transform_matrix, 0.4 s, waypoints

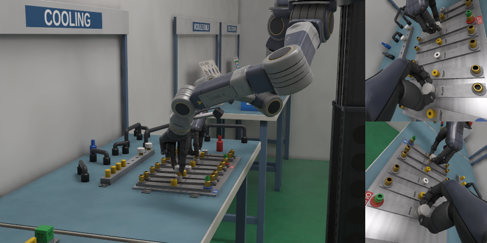R 395 -7 56, 0 0 -100, 40 92 0, 19, tips 13 30 124, 24 63 125, 6 63 125, -10 41 57, -22 41 51. L 443 198 58, 1 1 -100, -32 95 1, 18, tips 17 -30 124, 24 -62 125, 6 -64 125, -10 -42 56, -22 -42 51. Base. Camera 379 1584 440, 4 -98 -18, -100 -4 0
right matrix: -0.917 0.399 -0.003 0.395 0.399 0.917 0.001 -0.007 0.004 0.000 -1.000 0.056; gripper: 0.019; thumb: 0.013 0.030 0.124; index: 0.024 0.063 0.125; middle: 0.006 0.063 0.125; ring: -0.010 0.041 0.057; little: -0.022 0.041 0.051
left matrix: -0.947 -0.321 0.007 0.443 -0.321 0.947 0.013 0.198 -0.010 0.010 -1.000 0.058; gripper: 0.018; thumb: 0.017 -0.030 0.124; index: 0.024 -0.062 0.125; middle: 0.006 -0.064 0.125; ring: -0.010 -0.042 0.056; little: -0.022 -0.042 0.051
base: 0.000 0.000 0.000

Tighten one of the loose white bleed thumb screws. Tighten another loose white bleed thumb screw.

right matrix: -0.405 0.914 -0.004 0.394 0.914 0.405 -0.002 -0.006 0.000 -0.004 -1.000 0.055; gripper: 0.004; thumb: 0.019 0.054 0.116; index: 0.022 0.051 0.121; middle: 0.006 0.052 0.120; ring: -0.010 0.043 0.056; little: -0.021 0.041 0.052
left matrix: -0.913 0.408 0.011 0.444 0.408 0.913 0.006 0.198 -0.008 0.010 -1.000 0.058; gripper: 0.003; thumb: 0.017 -0.054 0.115; index: 0.022 -0.051 0.121; middle: 0.006 -0.052 0.120; ring: -0.010 -0.044 0.055; little: -0.021 -0.042 0.051
